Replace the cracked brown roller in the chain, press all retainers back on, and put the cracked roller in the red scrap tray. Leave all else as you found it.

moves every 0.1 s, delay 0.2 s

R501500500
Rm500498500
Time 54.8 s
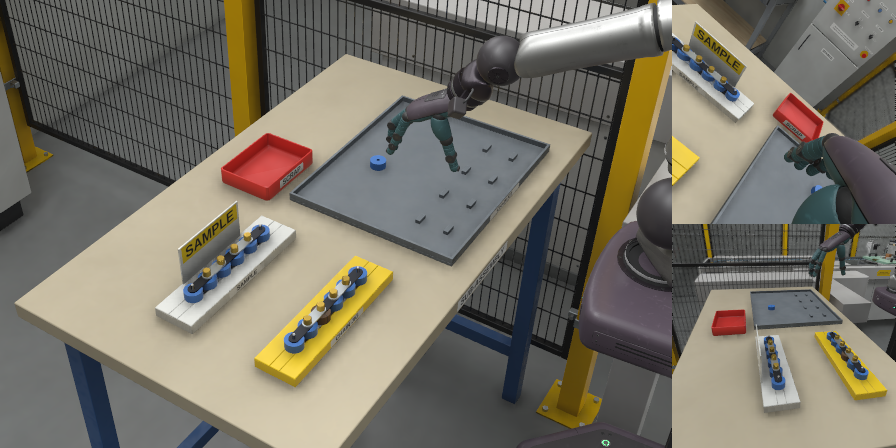C539 R535726582500600500413500549096t515488623i521606624m504606625r487607622l472604602e638640544

Ri498500500m500481499r500489501l500498501
Ri496500500m500456485r500458494l502476507
Ri495500500m502446462r502437467l506446496
Rm502461457r503451448l507440468
Ri498500500m502484470r502479458l505463455
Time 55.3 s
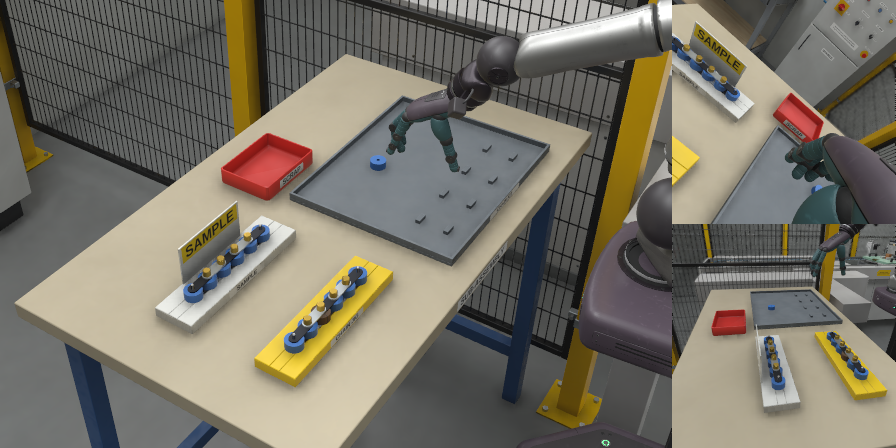C539 R535726582500600500413500549091t515488623i519605624m504582622r487588622l472597606e638640544

Rl501490466
Rm500499494
Rt500501500i500499500m500500496r500501495l500501494
R498499497t500512501i500489501m500500497
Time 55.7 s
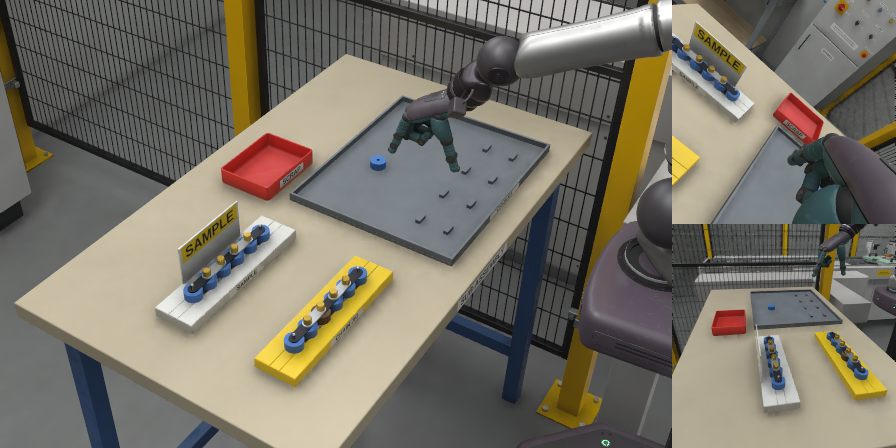C539 R535726582500600500413500549072t515488623i515605624m506544578r490539571l479538566e638640544

R492499491t500515501i500487501
R483500480t500513498i500485494
R474502469500501500500t500511492i500486486
R467505461500502500500t501512484i501487484
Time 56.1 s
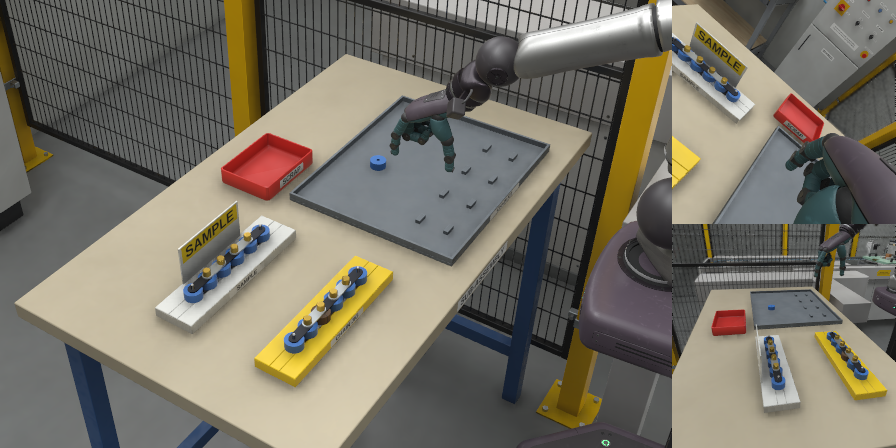C539 R534726581500600500413500549056t515498624i515595625m506544574r490540566l478539560e637640544

R462508455500503500500t501510485i501490489
R459511453t500511490i501490496
R459514452500502501500t500511496i501490499
R460519453500502501500t501511499i501495500
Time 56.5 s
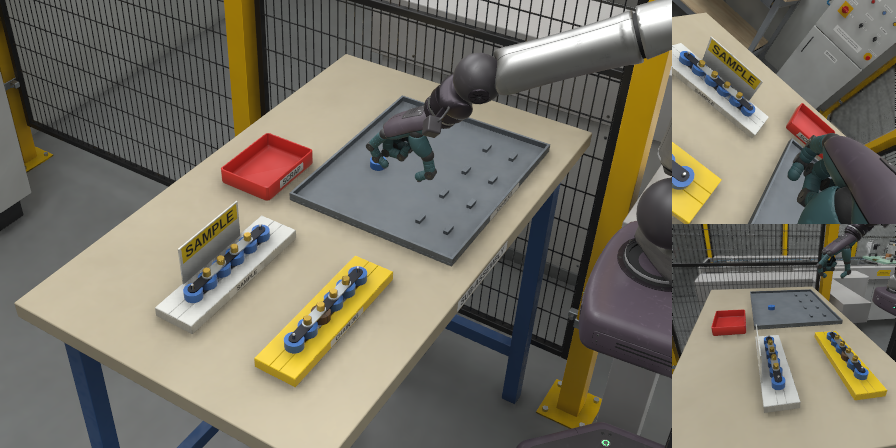C539 R523728569500600500414500550031t517514610i516576608m506544574r490540566l478539560e628640542

R462524454500503501500t501506500i500498500
R465531459500503500500t500501499i501495498m500500499r500500499l501501499
R470538464500503500500t500498500i500497500m501500500r500499500l501500500
R478540473t500501500m500500501r500499500
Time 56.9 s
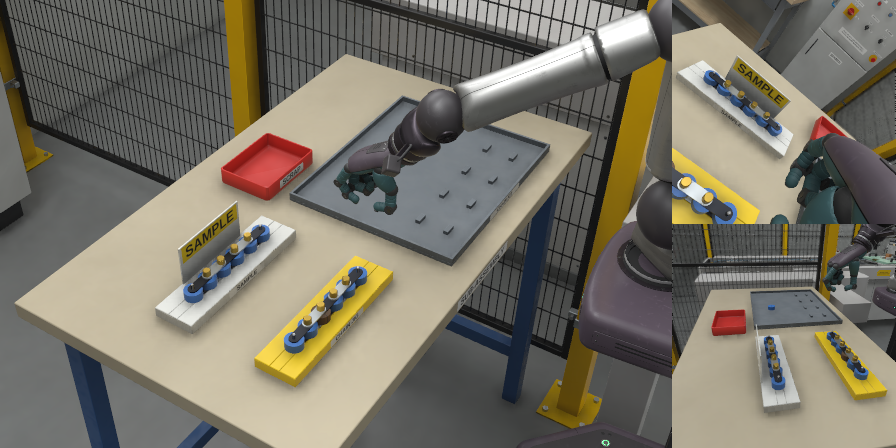C539 R509734552500600500415500553014t517527606i517568608m506544574r490540566l478539560e613643536

R486539482t500502500i500497500m500500501r500501500
R493531491499501501500t501511496i502489495m500500497r500501498l500500498
R498522497t501503499i501497499m500500499r500500499l500500499
R501513500t500499501i499505502m500500501r500500501l500500501
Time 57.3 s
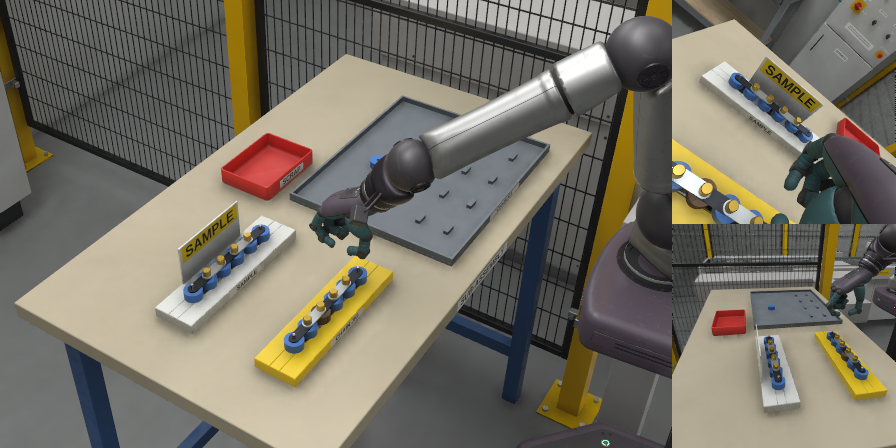C539 R499747542501600501417500555012t517527606i518565607m506543575r490540566l479539560e599648528

Rl500500501
Rr500500501
R501499500i500501500
hold
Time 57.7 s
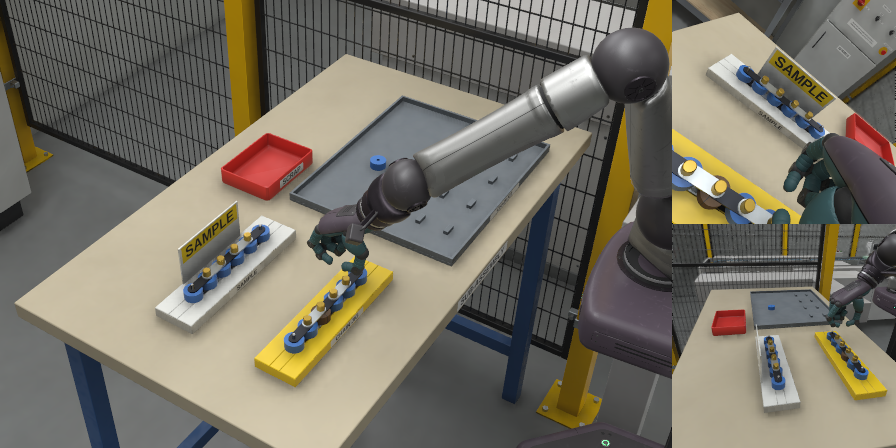C539 R498754541500600500417500556009t517530606i518565608m506543574r490540566l479539560e595651525

hold
hold
hold
R502498501
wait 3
R501500500
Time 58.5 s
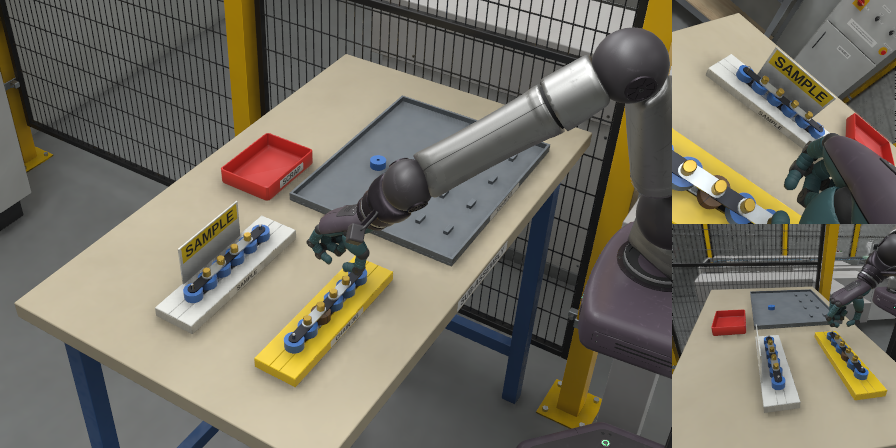C539 R498753541500600500417500556010t517529606i518566608m506543574r490540566l479539560e595650525

R498503496
R496508492
R495517491501500500500
R497525493
R499528496
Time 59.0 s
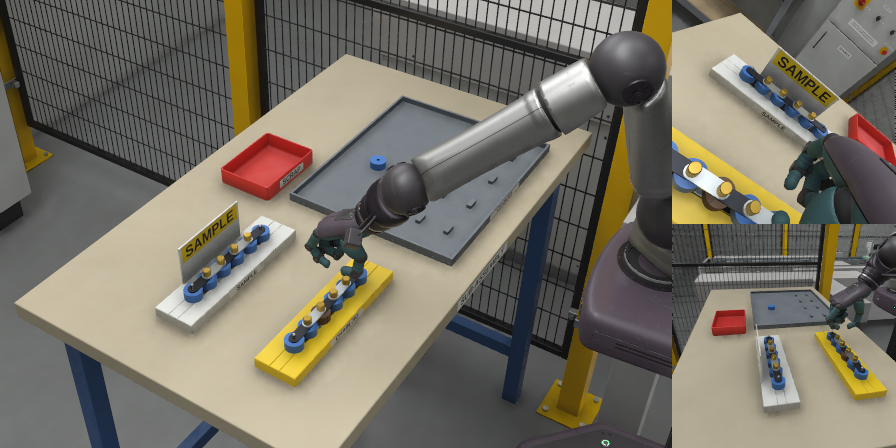C539 R497755539500600500417500556010t517529606i518566608m506543574r490540566l479539560e594651525

R501526499
R501518501
R502512501
hold
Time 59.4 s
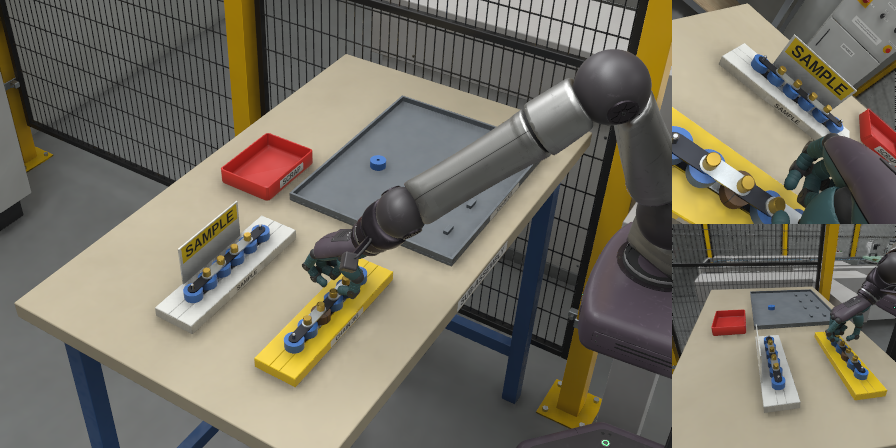C539 R496765538501600501417500556011t517529606i518566608m506543574r490540566l479539560e589655520

R501502500
hold
hold
hold
Rt500505500i500495500
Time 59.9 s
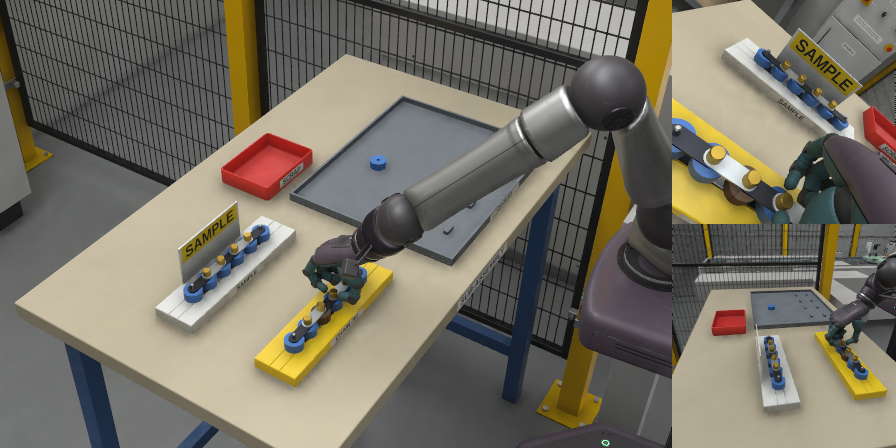C539 R496767538500600501417500556011t517529606i518566608m506543574r490540566l479539560e587657519

hold
Ri500495500
Rt500497500i500495500
Ri500495500
Ri500497500
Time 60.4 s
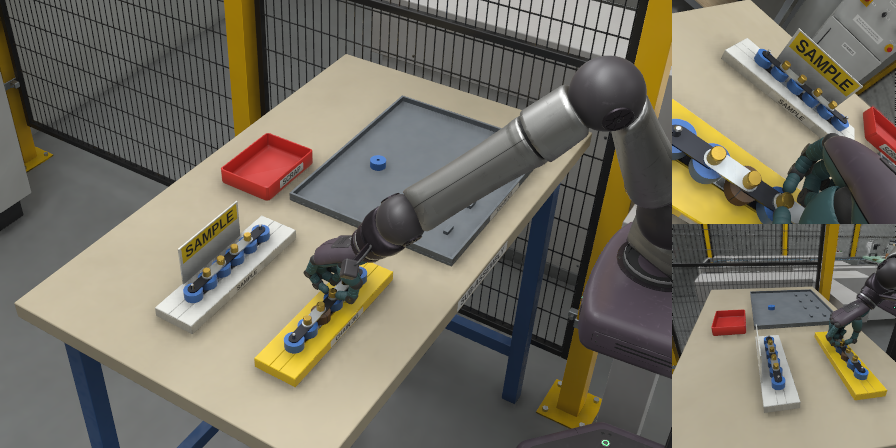C539 R496767538500600501417500556004t517533606i518561608m506543574r490540566l479539560e587657518

Rt500502499i500499498m500500499r500500499
Rt501504499i501498498m500500497r500500497l500501498
R501499501499500500500t501504499l501500497
R498499503496500495500t501504499i501496499m500500497r500500497l501501497
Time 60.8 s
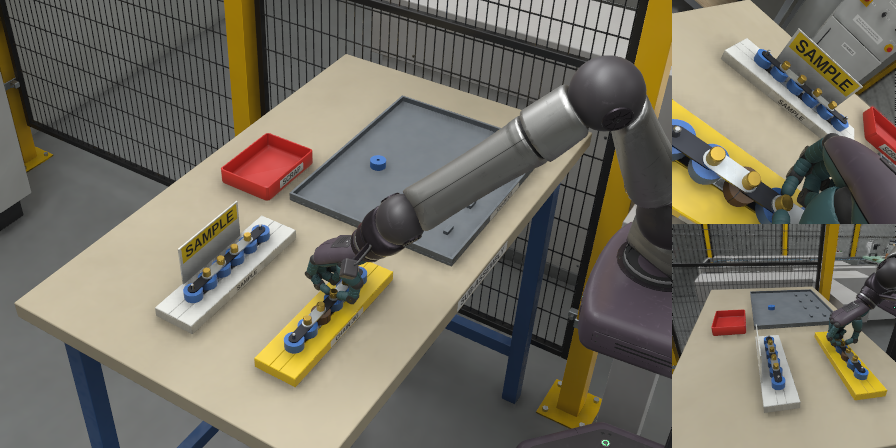C539 R496767538500600501417500556005t517530606i518558608m506543574r490540566l479539560e587657519

R495498505492501489500t500504499m500500497r500500497l501501497
R493497506489501485500t500503499m500500497r500500497
R493497506489500484500i500495498m500500497r500500497l500500498
R493497506490499486500t500504498m500500497r500500497l500500498
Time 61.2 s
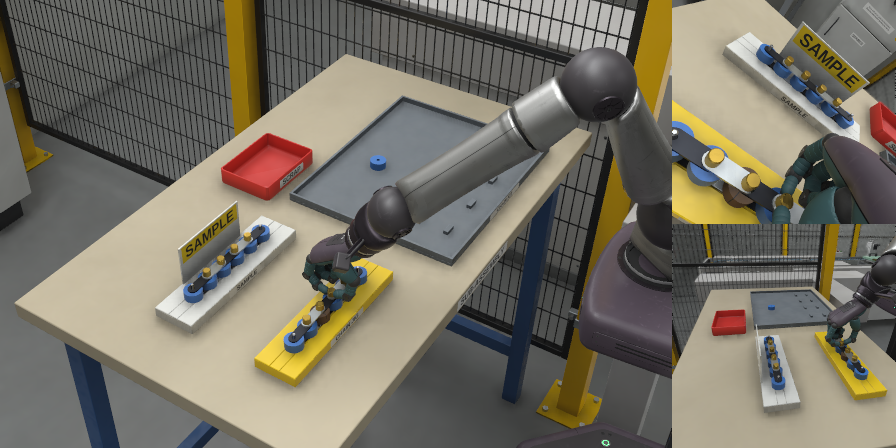C539 R496767538508600495418509556002t518533606i519557608m506544570r490540562l479540555e585657524

R494497505491499488500m500500497l500500498
R495498505493500491500m500500497r500501498l500501498
R496498504495500493500
R497498503497500496500m500501498r500501498l500501499
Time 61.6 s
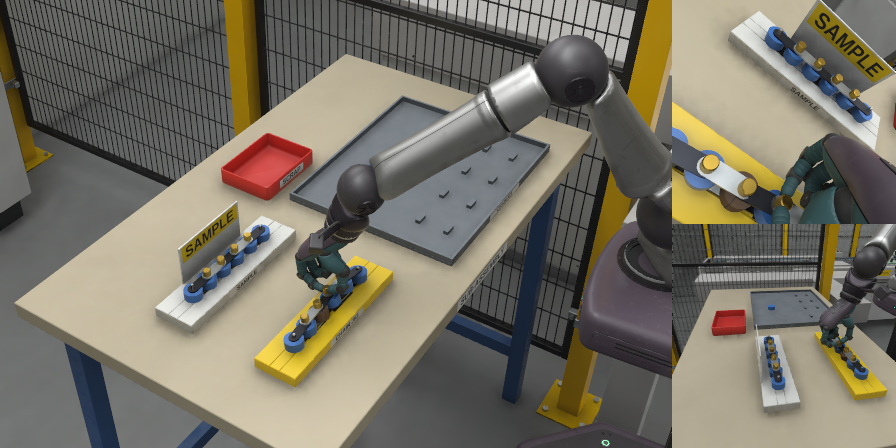C539 R494766539524596484420529553002t518533607i518557608m507544566r490540558l479540553e579659536

hold
hold
Rm500501499r499502499l500501499
hold
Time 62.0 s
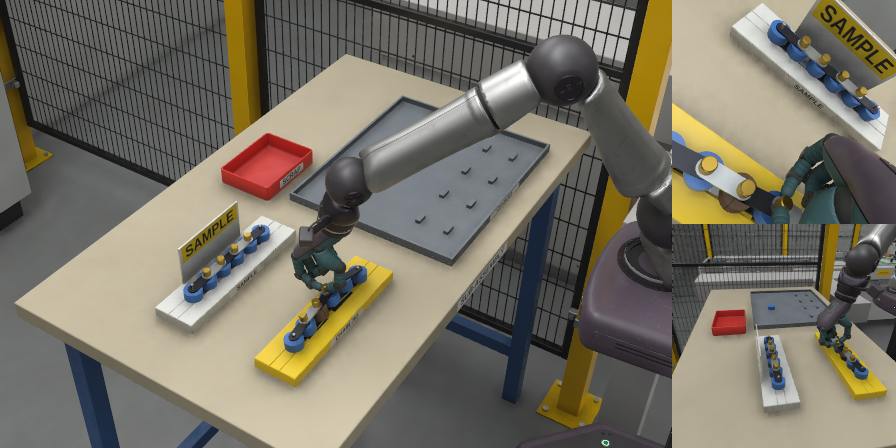C539 R493766540529594481422535552003t518533607i518557608m507545563r490541557l478541551e577660540

R500499501
R502499500503501504500
R504500499506501509500
R507500497509500513500
R509501496510500514500
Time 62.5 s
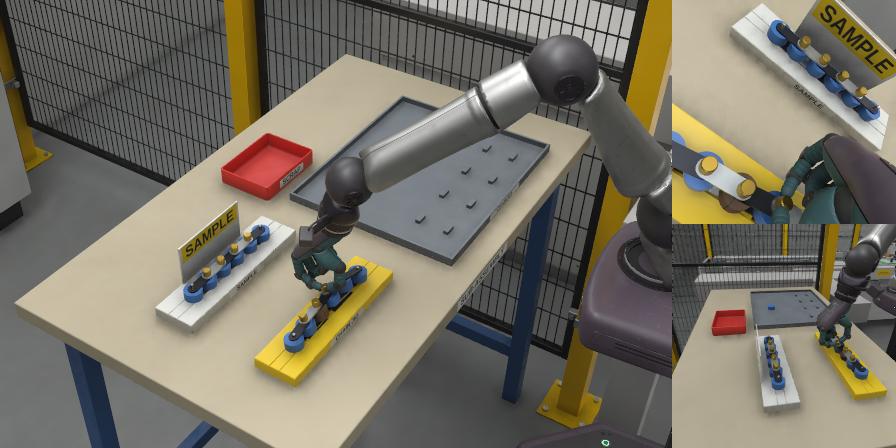C539 R493766540528594481422534552003t518533607i518557608m507545563r490543556l478542551e577660539

R509500495510500514500t499502498i501497498m500499501r500500501l501499501
R509500495509500514500t499501499i500498499m500499502r500499502l501499502
R508498496508500512500m500499503r500499503l501499503
R507496497506500510500t499500499m500499503
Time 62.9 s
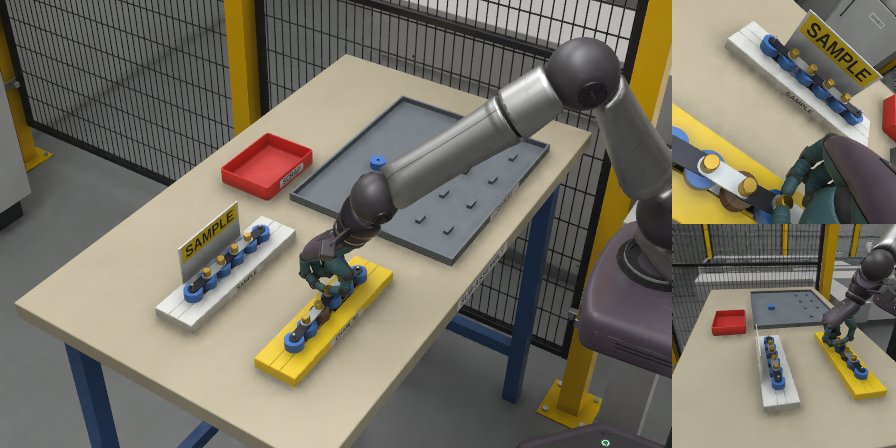C539 R495766539513599492418515555003t518533606i518557608m507545563r490543556l478542551e583657530

R504493498i501497498m500500503r500500502l500499502
R502490500502500503500
R498487504
R493485510
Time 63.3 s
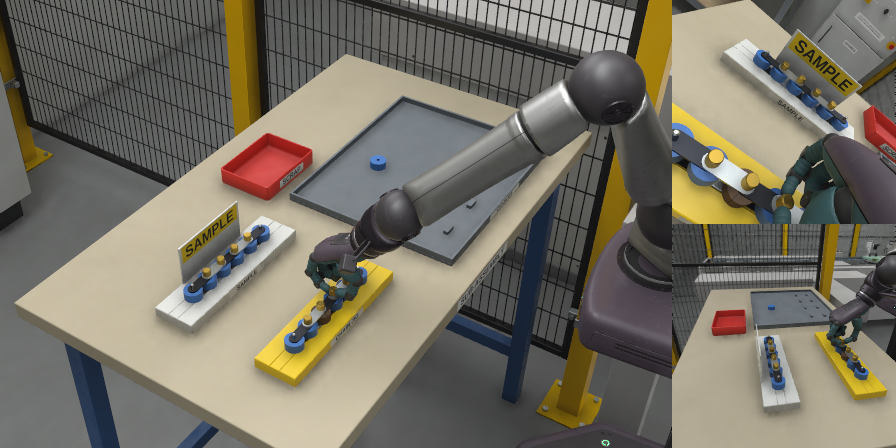C539 R496765538500600499417501556003t517533606i518558608m507544567r490542559l479541554e588656520

R483488520
R474495530
R466505539
R462515542
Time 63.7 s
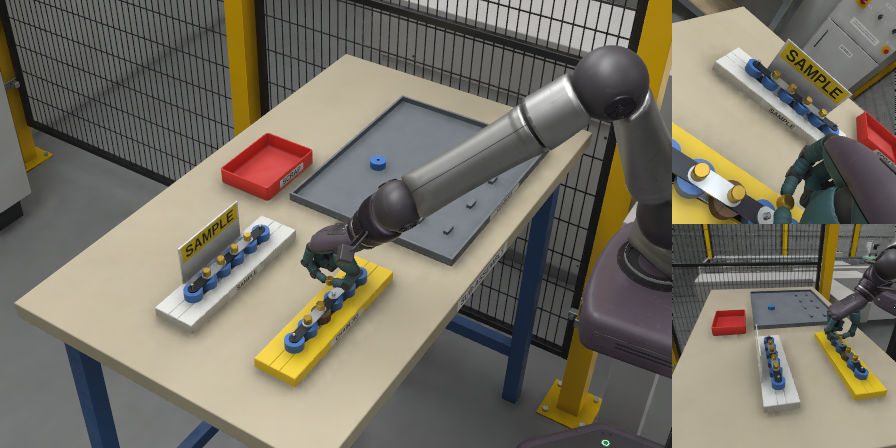C539 R494761541500600500417499556003t517533606i519558608m507544567r490542560l478540555e588655523

R466525538
R474533529
R485534517t501502500i500497499
R494531509t501502499m500500499r500500499l501500499
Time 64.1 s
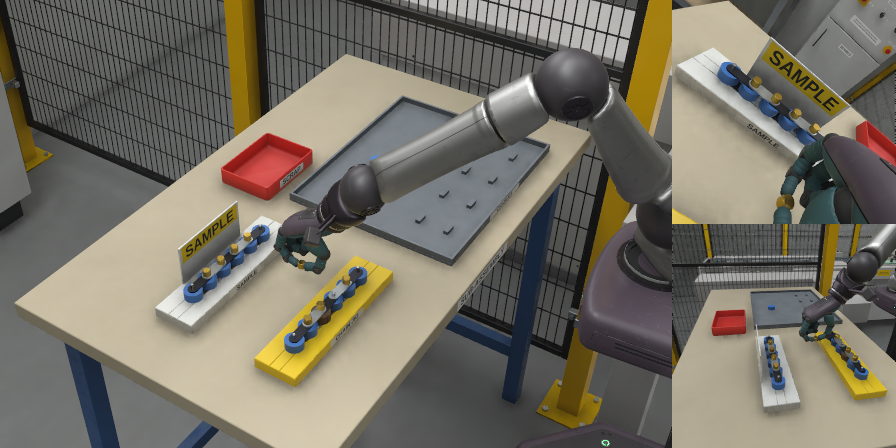C539 R481765554500600500417500556003t517533606i519558608m507544568r490542560l478540555e577661531

R499522503t501503499i501496498m500500498
R501514501t500501499i501497498
R501506500m500499500
Rm500500501r500500501l500500501
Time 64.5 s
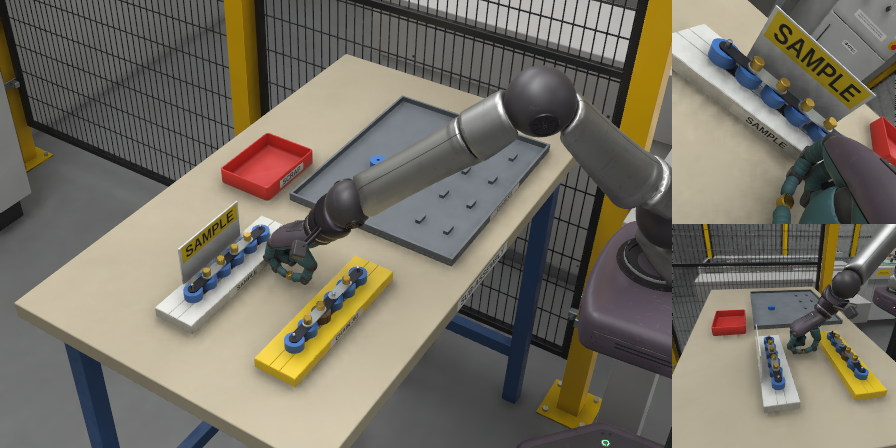C539 R477776559500600500417500556003t518533606i519558608m507544567r490542559l479540554e569669532

Ri500497499m500500502
hold
hold
Ri500498500
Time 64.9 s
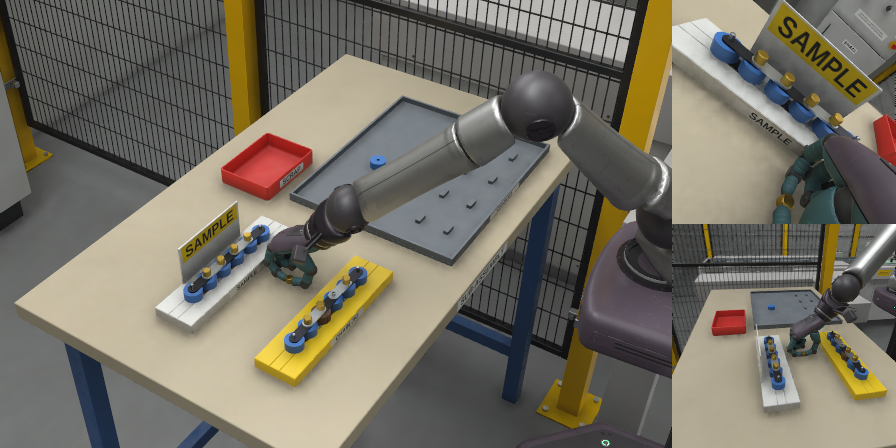C539 R477778559500600500417500556003t518533606i519558608m507544567r490542560l478540554e568670531

Rt500499500i501500500m500500499
Rt500498501i500502500
Rt500495501i500505500
R501500500t500494500i499508500m500500502r500499501l500500501
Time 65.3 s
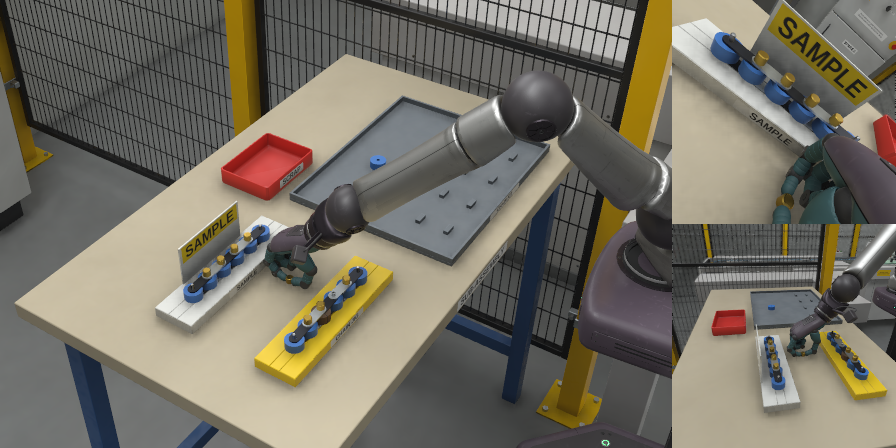C539 R477778559500600500417500556003t518533606i519558608m507544568r490542560l478540555e568670531

Rt500495500i499508500m500500504r500500502l500499502
Rt499496500i498506500m500500505r500500503l501499503
Rm500500504r500500502l501499503
R501495500t500501500i500499500m500500503r500499504l501500503
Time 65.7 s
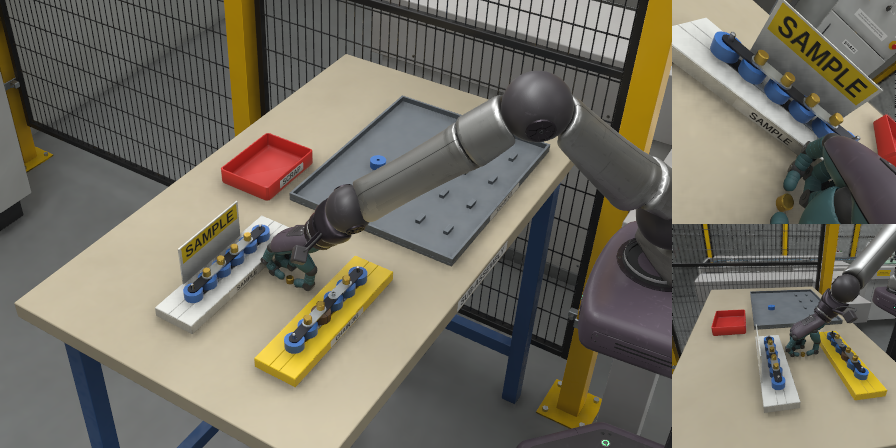C539 R477778559500600500417500556013t518527606i518565607m507544569r490541561l478540556e568670531

R501487500t501505499i501496499m500499500r500499501l500500501
R503476496t501506498i501494498m500500497r500500497l500500497
R507465489m500500497r500500497l501500497
R513462477t499498501i499502502m500500503r500500502l500500502
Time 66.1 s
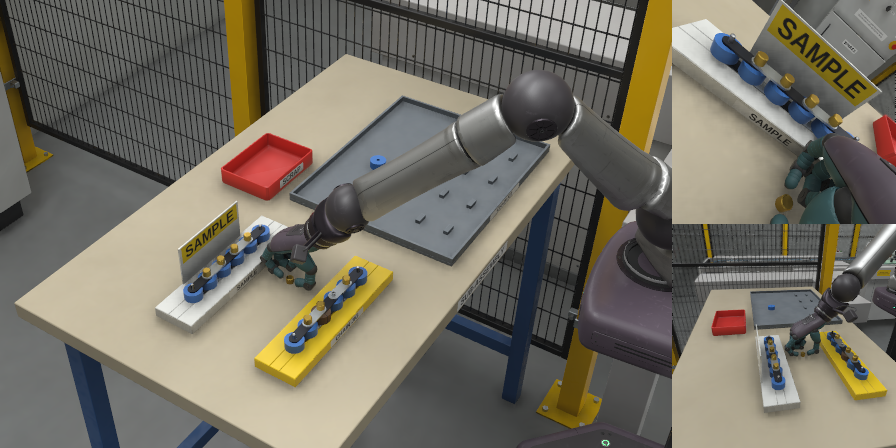C539 R477777559500600500417500556013t517527606i518566607m507544573r490540565l479539559e569669531

R520465465t499498501i499503502m500500502r500499503l500500503
R524473456t500498501m500500502r500500502l500500502
R526482451i500501500m500500501r500500501
R525490453r500500501
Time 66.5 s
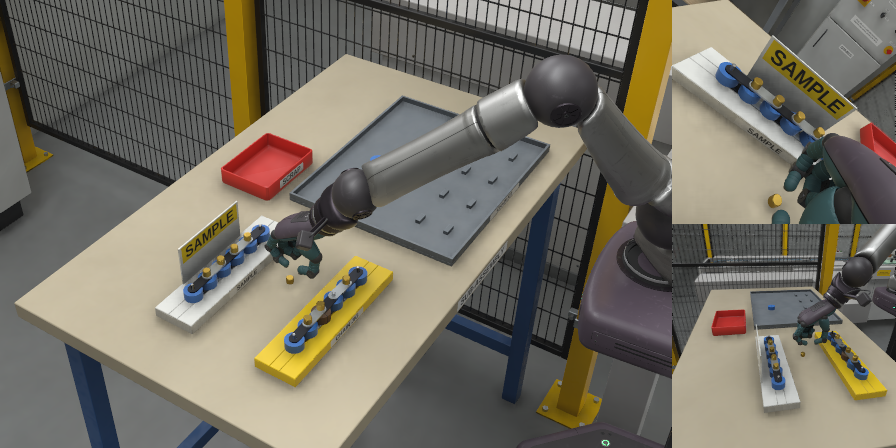C539 R480765552499600500417499556010t517529606i518565608m507543573r490540565l479539559e577662529

R522497458
R517504468
R512510480
R507513490
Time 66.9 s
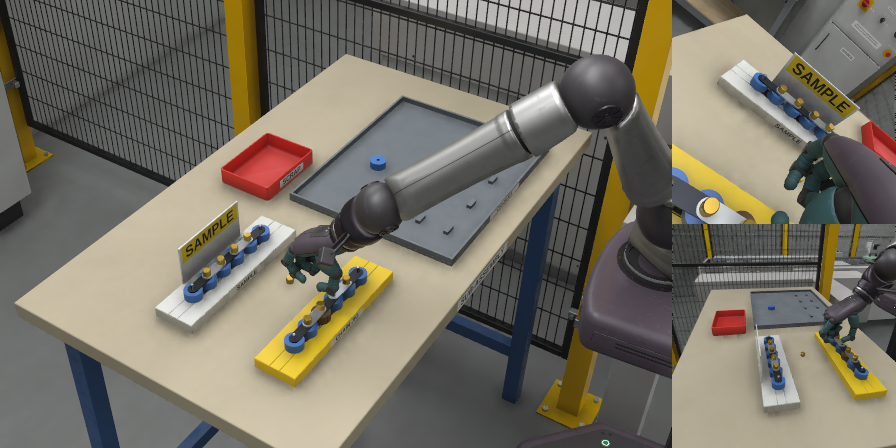C539 R488761535499600500417499556011t518528606i518566608m507543574r490540566l479539559e585658520

R504512497
R502508499
hold
hold
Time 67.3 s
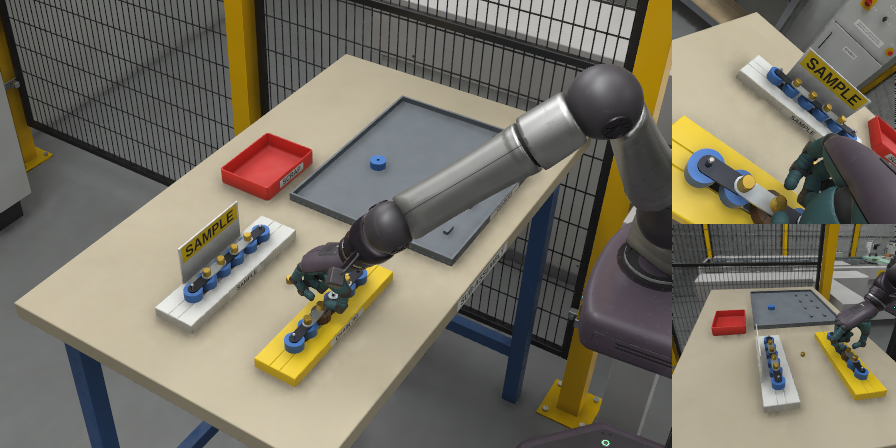C539 R491765530500600500417500556011t518528606i518566608m507543574r490540566l479539559e586659516

hold
Rt500505500i501495500
hold
Ri500495500
Ri500495500
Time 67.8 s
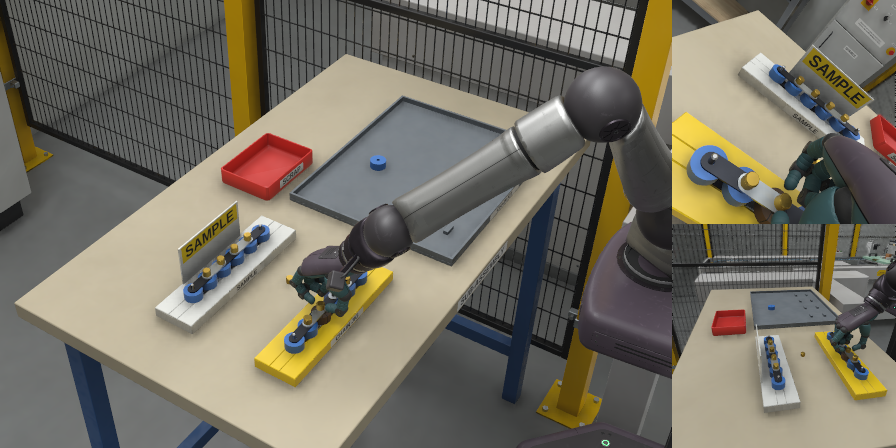C539 R491766530500600500417500556010t518529606i518565608m507543574r490540566l479539559e586659515

Rt500501500i500495500
Rt500498500i500499500
Rt500501498i500498498m500500499r500500499l500500499
Rt501503498m500500497r500500497l500500497
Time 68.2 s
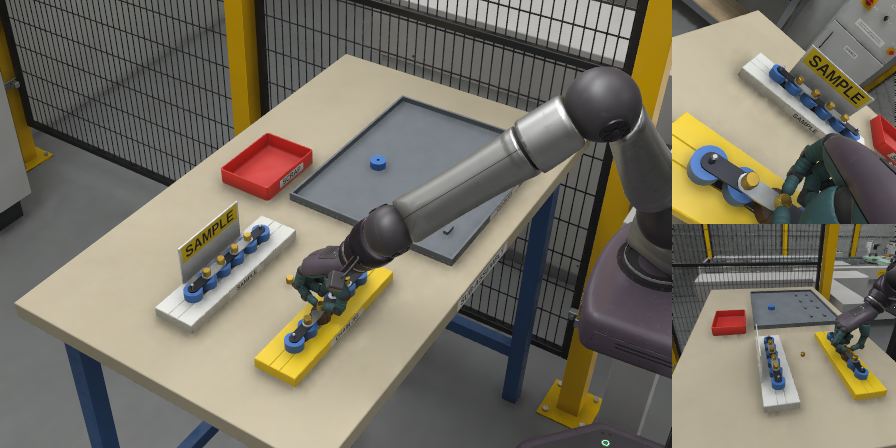C539 R491766530500600500417500556003t517533607i518559608m507543574r490540566l479539559e586659515

Rt501505498i501496498l501500497
R501495500t500503499m500500497r500500497
R500490501m500500497r500500497l501501498
R495486503m500500497l500500498
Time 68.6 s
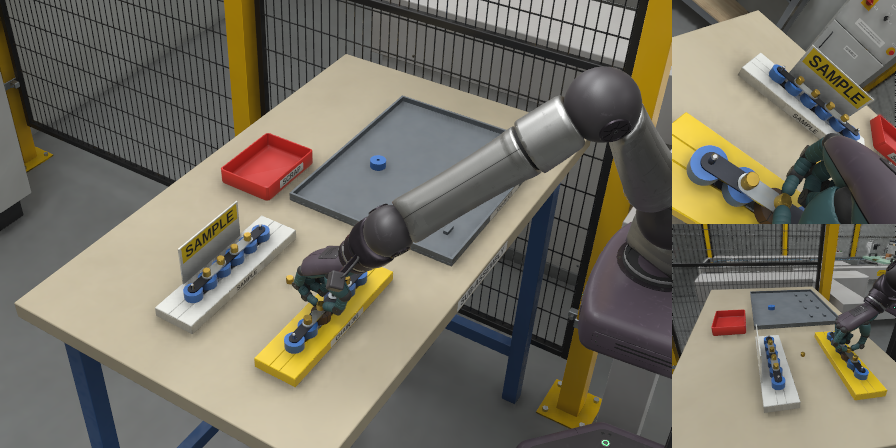C539 R491766530500600500417500556002t518533605i518558607m507543571r490540563l479539557e586659515

R487486506m500500497r500500497l500500498
R474491511
R461497515m500500497r500501498l500501498
R452506518
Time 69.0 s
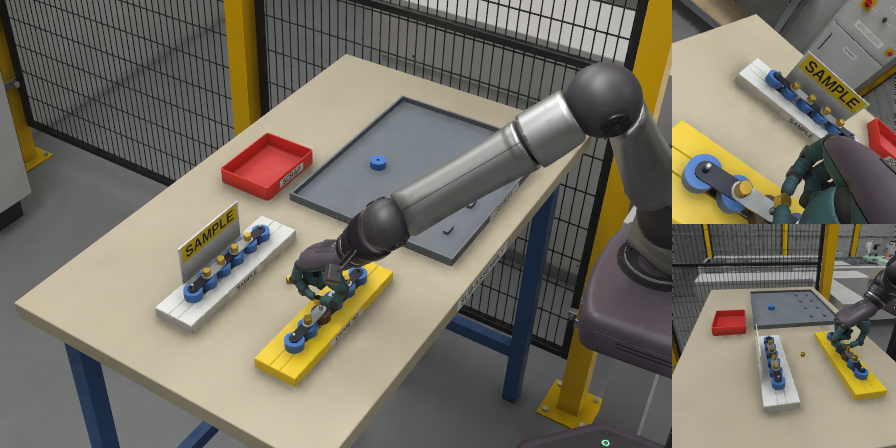C539 R489762531500600500417500556002t518534606i519558608m507543568r490540560l479539554e586658517

R449514519
R456524518m500501499r499501499l500501499
R467531514499500501500
R481532508
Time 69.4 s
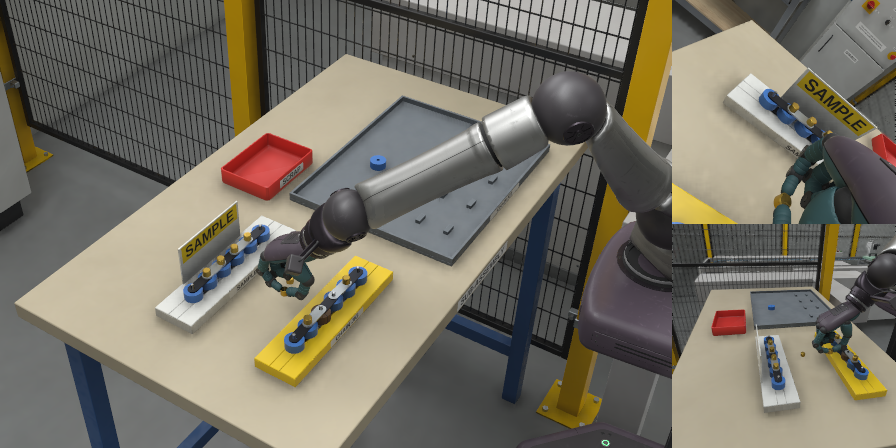C539 R474764536500600501417500556002t518534606i519558608m507543565r491541558l479540553e575666522

R492528504
R498520501
R501513501
R501506500
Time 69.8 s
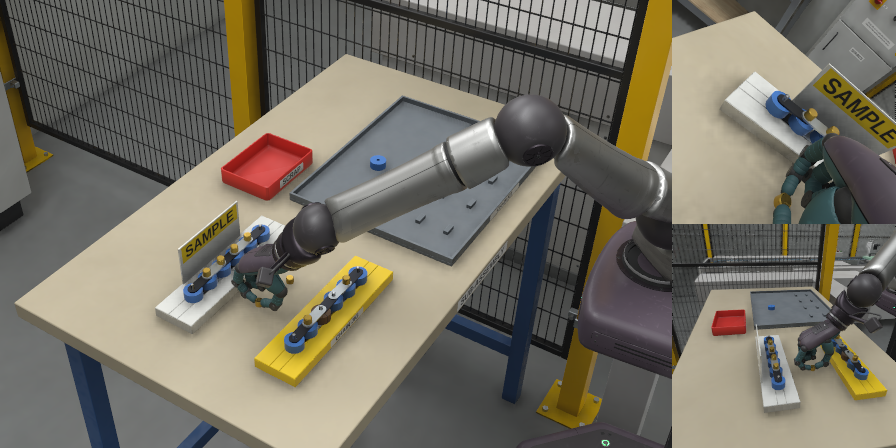C539 R465774540500600500417500556002t518534606i519558608m507544564r490541558l478541552e565676524

hold
hold
Rt500501500i500497499r500501500
Ri500499500
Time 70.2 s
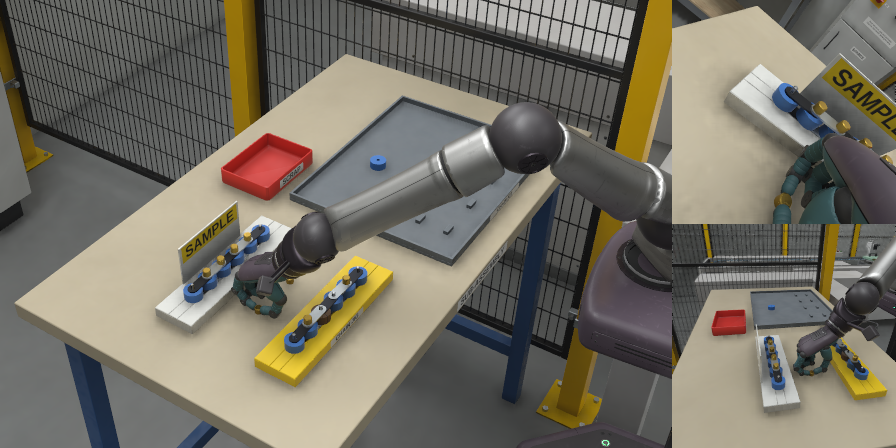C539 R465778540500600500417500556002t518534606i519558608m507544564r490541558l478541552e564677523

Rt500499500i500501500r500499500
Rt500497500i500503500r500499500
Rt500495500i500505499
Rt500494501i499507499m500499504r500500502l500499502
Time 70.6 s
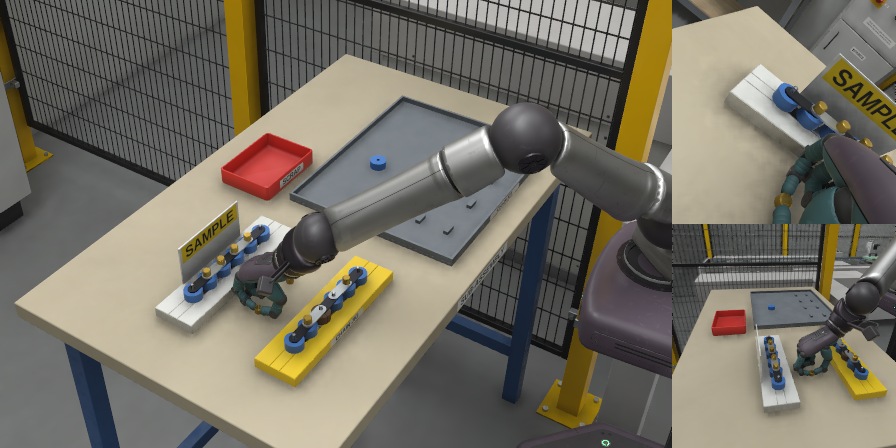C539 R465778540499600500417500556003t518533606i518559608m507544564r490542558l478541552e564678523

Rt500497500i499504500m500499507r500499506l500498505
Rm500499507
R502497500t500501500m499500505r500500504
R502489500m499500503r500500502l501500502
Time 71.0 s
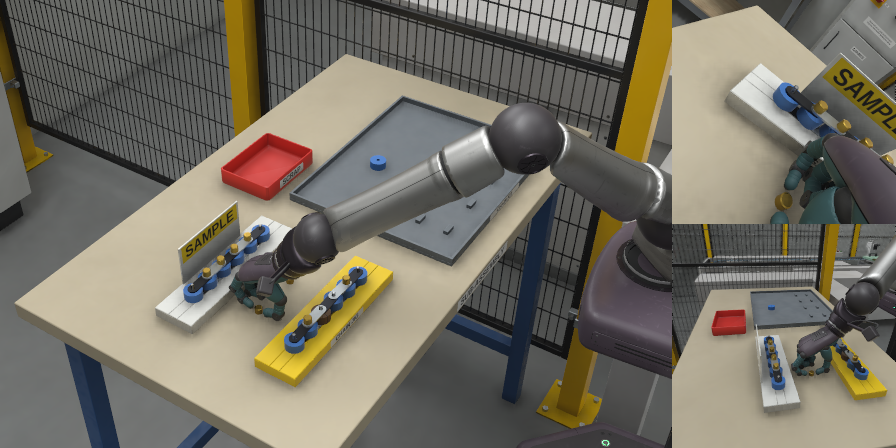C539 R465778540500600500417500556012t518527606i518566607m507543568r490540560l478540554e564678523

R503478499r500500502
R510465493r500500502l501500502
R520457485l500500502
R533460474m500501501
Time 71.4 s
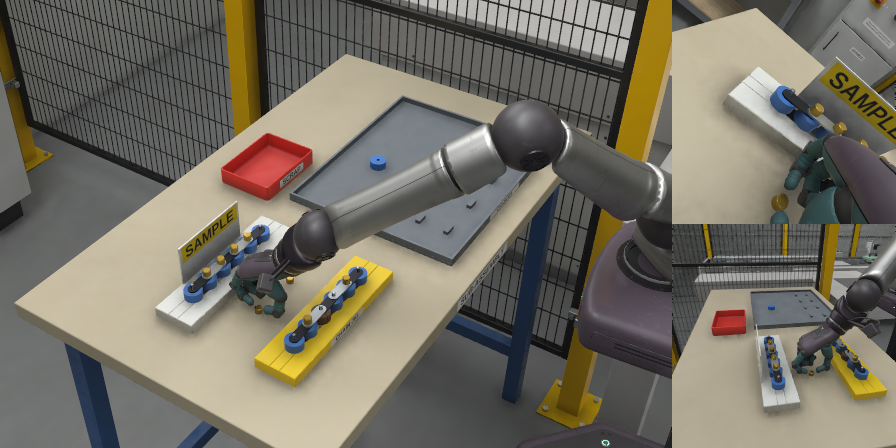C539 R465775540500600500417500556011t518528606i517566608m506543573r490540565l479539558e565676523

R542469466
R544483465e535476483
R541494468e529483484
R530506477e517492486
